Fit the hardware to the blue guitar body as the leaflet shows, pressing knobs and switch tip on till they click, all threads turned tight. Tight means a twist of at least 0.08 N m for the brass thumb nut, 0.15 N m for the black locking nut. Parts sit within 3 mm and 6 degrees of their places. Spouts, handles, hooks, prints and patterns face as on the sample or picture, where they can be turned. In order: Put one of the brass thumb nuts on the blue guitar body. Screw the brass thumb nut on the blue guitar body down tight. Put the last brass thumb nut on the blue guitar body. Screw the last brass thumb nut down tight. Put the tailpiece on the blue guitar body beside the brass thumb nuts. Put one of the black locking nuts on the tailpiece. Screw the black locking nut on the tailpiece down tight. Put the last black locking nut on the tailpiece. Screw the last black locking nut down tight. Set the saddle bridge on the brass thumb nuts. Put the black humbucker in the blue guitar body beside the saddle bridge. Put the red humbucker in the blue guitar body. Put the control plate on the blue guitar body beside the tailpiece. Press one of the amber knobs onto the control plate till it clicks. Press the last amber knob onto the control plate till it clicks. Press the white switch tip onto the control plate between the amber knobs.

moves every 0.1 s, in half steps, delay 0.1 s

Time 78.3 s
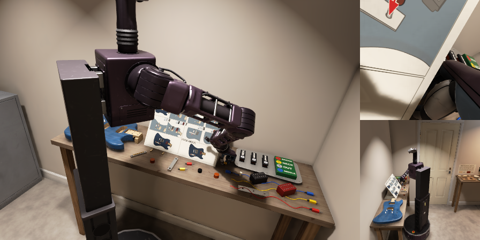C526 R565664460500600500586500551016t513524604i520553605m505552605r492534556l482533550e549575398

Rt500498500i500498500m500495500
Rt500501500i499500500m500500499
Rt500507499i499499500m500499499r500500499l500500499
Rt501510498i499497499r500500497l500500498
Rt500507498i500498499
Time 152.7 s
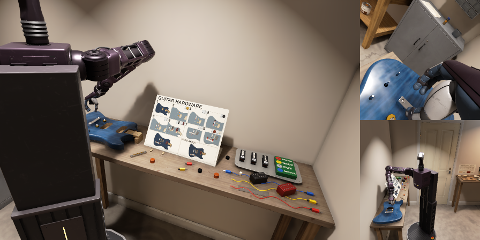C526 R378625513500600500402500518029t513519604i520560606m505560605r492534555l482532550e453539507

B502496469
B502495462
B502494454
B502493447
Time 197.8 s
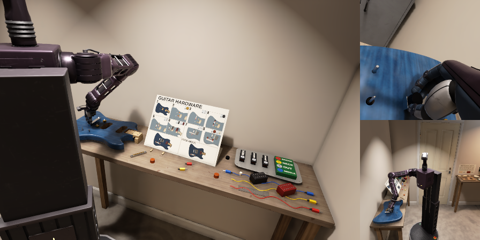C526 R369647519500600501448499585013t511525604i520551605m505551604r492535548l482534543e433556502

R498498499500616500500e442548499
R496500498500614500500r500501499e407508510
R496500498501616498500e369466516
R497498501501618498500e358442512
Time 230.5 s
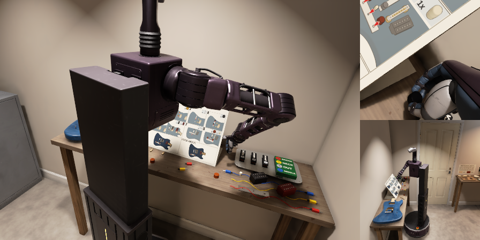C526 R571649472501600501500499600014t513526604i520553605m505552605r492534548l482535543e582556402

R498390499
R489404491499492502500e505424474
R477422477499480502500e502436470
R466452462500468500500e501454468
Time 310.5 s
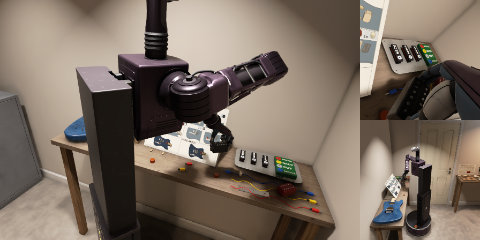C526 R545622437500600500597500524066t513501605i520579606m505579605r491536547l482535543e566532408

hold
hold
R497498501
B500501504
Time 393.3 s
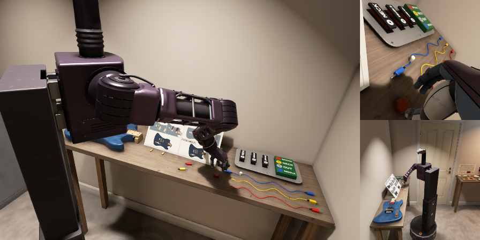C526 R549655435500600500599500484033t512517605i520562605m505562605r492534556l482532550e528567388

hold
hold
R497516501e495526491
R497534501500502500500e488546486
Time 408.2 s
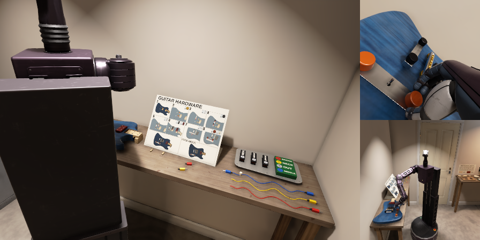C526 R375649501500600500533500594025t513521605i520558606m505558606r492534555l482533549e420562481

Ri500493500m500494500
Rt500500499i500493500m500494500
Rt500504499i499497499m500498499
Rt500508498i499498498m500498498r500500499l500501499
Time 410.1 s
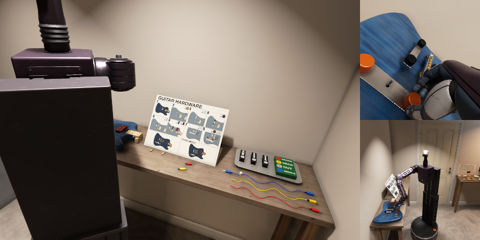C526 R375648501500600500533500594023t513521605i520556606m505556606r492535552l482534546e420561481

Rr500499502l500499502
Rt500501500i500501500r500499502l501499502
R499492497r500500502l501499502
R499476497l500500501
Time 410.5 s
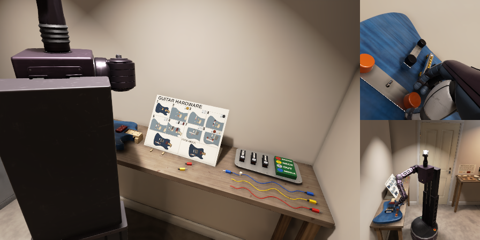C526 R375648501500600500533500594031t512517605i520560605m505561606r492534554l482533548e420561481

R499456497t500505499i500498500m500498499l500500501e505464509
R501438498t500507499i500497500m500497499r500500499l500501499e506450511
R502424494t500503499i499500500m500499499r499500500l500500501
R507410490t500504500i500499500m500498500r500500499l500500499e511422511
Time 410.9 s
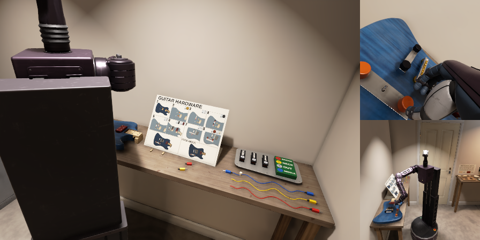C526 R375640501500600501533500594025t513521604i520559605m505559605r492534555l482533549e421555483

R521420472t500501500m500500501r500500501l500500501
R540448447t500503500i500497500m500499500r500500499l500500499e508426501
R555478426t500498500i500501500m500501500r500500501l500500501e502442496
R563492418i500499500m500499500e500462496
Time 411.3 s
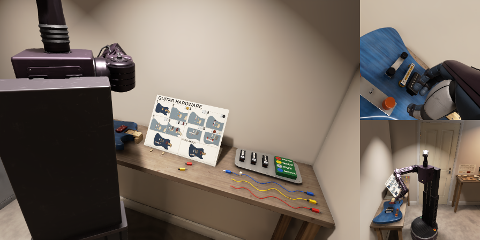C526 R380625494499600501533500594021t513525604i520557605m505558605r492534555l482533549e423538484

R560500421e501480498
R553500431e494480498
R538502451t500499500e489484495
R520502474
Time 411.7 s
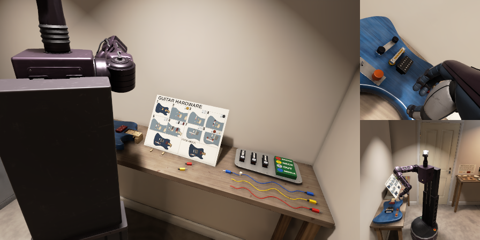C526 R391625480499600501533500594023t513522604i520557605m505558605r492534555l482533550e423534484

hold
hold
hold
hold
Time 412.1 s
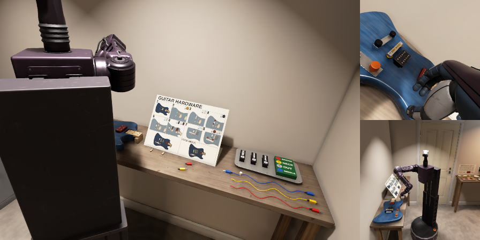C526 R393625478500600501533500594023t512522604i520557605m505558605r492534555l482533550e422534483

hold
B501500497
B502499491
B504497483
B505496475
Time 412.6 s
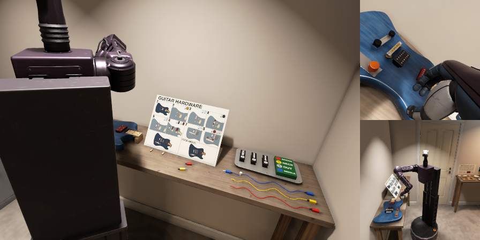C526 R394625479500600501534500594023t512521604i520557605m505558605r492534555l482533550e423534484

B506496468
B508495462
B509493455
B511492450
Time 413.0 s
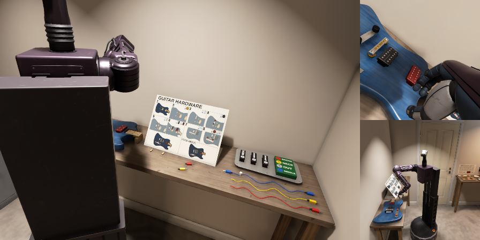C526 R403625483500600500542500591023t512521604i520557605m505558605r492534555l482533550e433534486

B511492444
B513491438
B514490432
R499498497 B515490428
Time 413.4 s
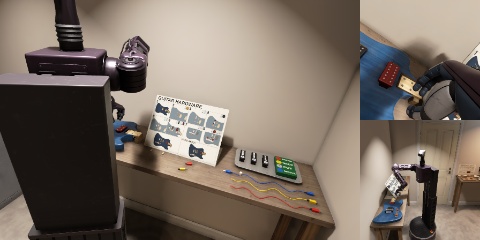C526 R421625490500600500556500583023t512521604i520557605m505558605r492534555l482533550e451534487

B515489424
B516488421
B517487418
B517487415
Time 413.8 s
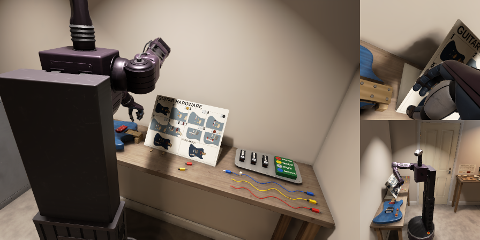C526 R447625494500600500572500569023t512521604i520557605m505558605r492534555l482533550e476534485

B517487413
B517487412
B518486410
B518486410
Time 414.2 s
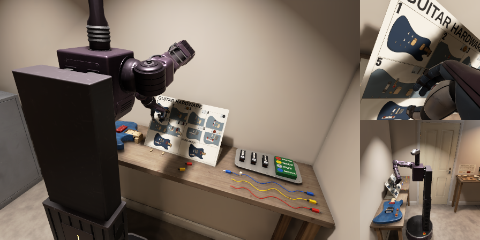C526 R476625491500600501587500549023t512521604i520557605m505558605r492534555l482533550e502534475

B518487410
B518487412
B518487413
B517487416
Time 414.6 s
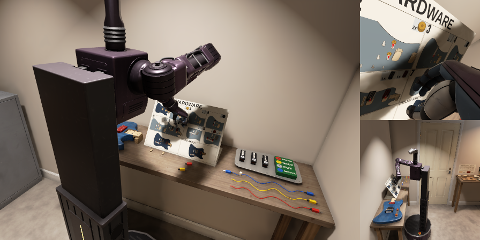C526 R506625481500600501597500525023t512521604i520557605m505558605r492534555l482533550e527534459

B516488419
B515488422
B515489425
B514490431
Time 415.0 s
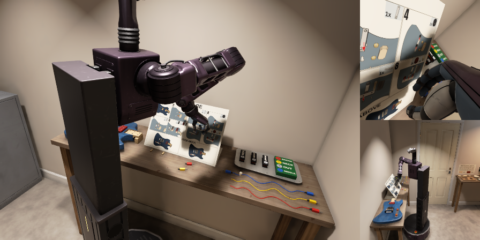C526 R532625463500600500600500499023t512521604i520557605m505558605r492534555l482533550e548534434

B513491436
B512491440
B511492447
B510493452
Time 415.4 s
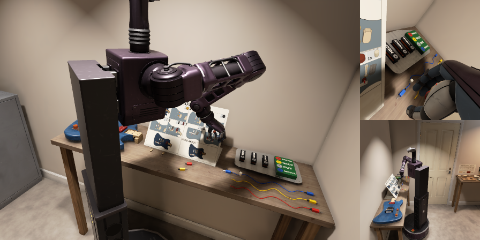C526 R546625449500600500599500483023t512521604i520557605m505558605r492534555l482533550e556534421

B509494458
B507495465
B506496472
B504497479
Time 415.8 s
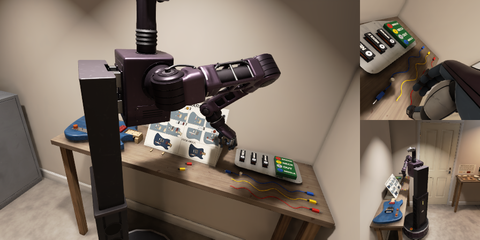C526 R555625437500600500596500471023t512521604i520557605m505558605r492534555l482533550e561534407

B503498486
B501499494
hold
hold
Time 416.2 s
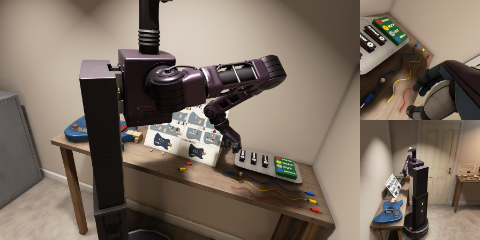C526 R557625432500600500594500467023t512521604i520557605m505558605r492534555l482533550e562534402

R519498510500514500500
R542498518500530500500
R558500522499540502500
R558500522499540502500e500512506
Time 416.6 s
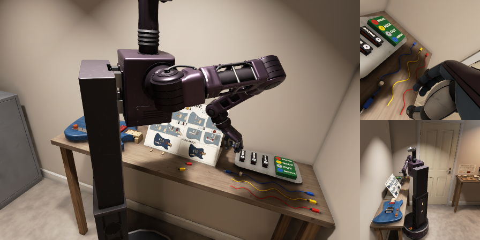C526 R562625434500600500590500456023t512521604i520557605m505558605r492534555l482533550e562535402

R558500522500540500500e493506521
R556502522499538497500e489500526
R552518522501536498500e490520528
R546536520501532498500
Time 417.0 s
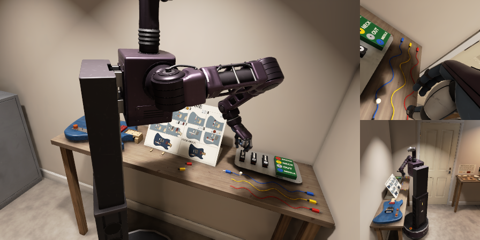C526 R574626438500600500575500433023t512521604i520557605m505558605r492534555l482533550e561537406

R531556513500522500500
R513564505
R500546500
R496518500501500498500
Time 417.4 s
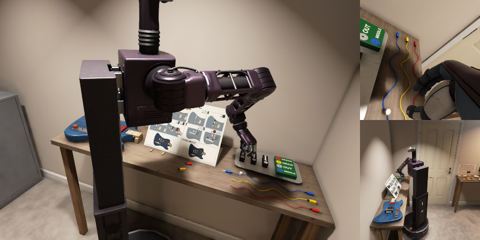C526 R580635440499600500565500424023t512521604i520557605m505558605r492534555l482533550e560546409

R496500500
hold
hold
hold
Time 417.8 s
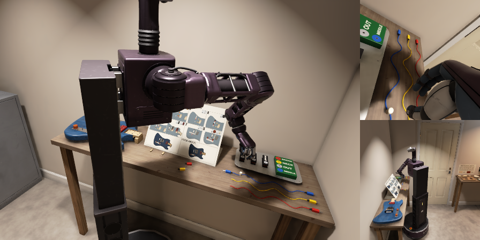C526 R580638440500600500565500424023t512521604i520557605m505558605r492534555l482533550e560548409

hold
R498500499
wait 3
R498534499
R498568499
R496590498e486582503
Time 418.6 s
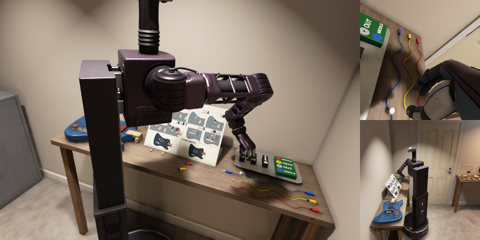C526 R580642440500600500565500424023t512521604i520557605m505558605r492534555l482533550e560549409

R497578501e485582500
R498550499e489554495
R498520499
R498502499
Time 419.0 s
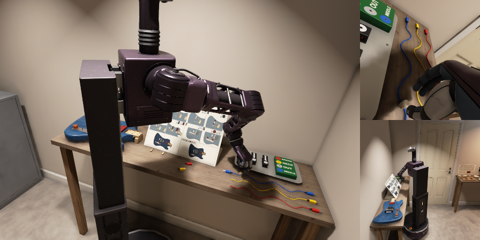C526 R580655440500600500565500424023t512521604i520557605m505558605r492534555l482533550e557564410

hold
R497498501
R497504501500502500500
R497518501
R497528503e490536498
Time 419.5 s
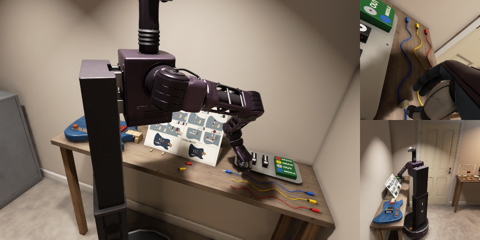C526 R580655440500600500565500424023t512521604i520557605m505558605r492534555l482533550e557565410

R497532503e488540497
R497528501e489536495
R498524499501500498500e490528498
R498516499e493520497
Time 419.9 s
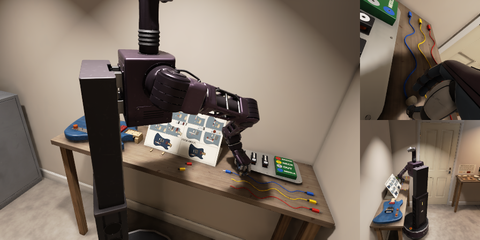C526 R579662440500600500565500424023t512521604i520557605m505558605r492534555l482533550e554573409

hold
hold
R497498501
Rt500504500i500495500m500495500
hold
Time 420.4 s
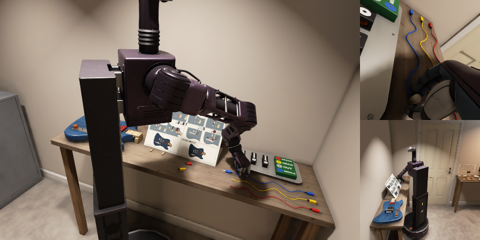C526 R579663440500600500564500424023t512521604i520557605m505558605r492534555l482533550e554574409

Rt500504500i500495500m500495500
Rt500504500i500495500m500495500
Ri500495500m500495500
Rt500503500i500495500m500495500
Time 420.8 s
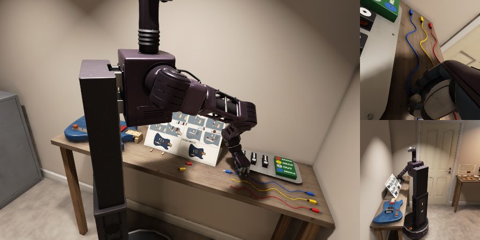C526 R579663440500600500564500424011t513527604i520550605m505551605r492534555l482533550e554574409

Rt500504500i500495500m500495500
Rt500499500i500494500m500495500
Rt500503499i499498499m500498499
Rt501509497i499497498m500498498r500500498l500500498
